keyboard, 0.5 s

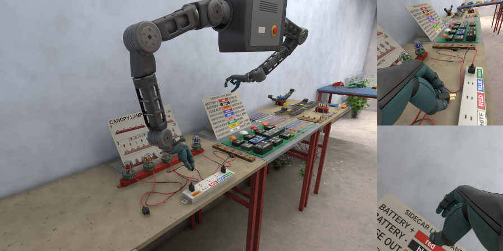R 278 262 1554, -45 82 35, -65 -58 50, 42, tips 15 18 124, 24 75 126, 6 75 125, -10 40 66. L -4 486 873, 39 92 -8, -21 0 -98, 11, tips 15 -33 124, 23 -59 125, 6 -60 125, -10 -42 57. Base. Camera 588, -1 32 95, 100 2 0

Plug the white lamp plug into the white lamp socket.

R> x1 L> d19 r6 s18 i10 e10 j26 x11 ring 0 -2 -1
